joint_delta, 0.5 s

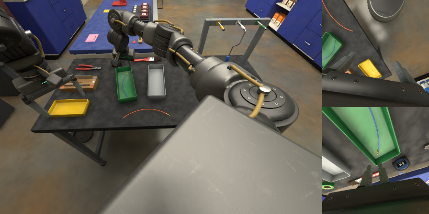R joints 82 30 -69 47 -83 -36 152, 717 -425 89, 30 -27 -92, 78 63 7, 18. L joints 129 -12 -128 81 -48 44 -172, 527 -38 227, 0 0 -100, 0 100 0, 110. Torso joints 734. Camera 101 -54 571, 40 -44 -80, -74 -68 0

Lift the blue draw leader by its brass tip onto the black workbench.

R535332653068666365273500 L501498501499499502501500
